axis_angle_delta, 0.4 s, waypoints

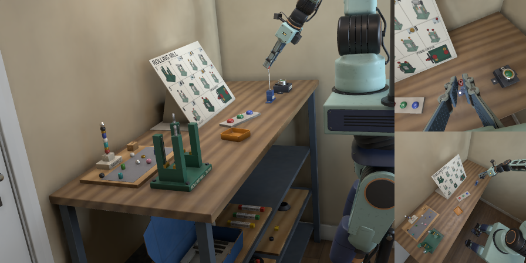R 440 -488 164, 61 -9 -78, -14 -99 0, 14. Base. Camera -129 1299 516, 44 -84 -31, -90 -43 -12

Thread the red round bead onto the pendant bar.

position: 0.0 0.0 -4.6; gripper: 1.0
base: 0.0 0.0 0.0
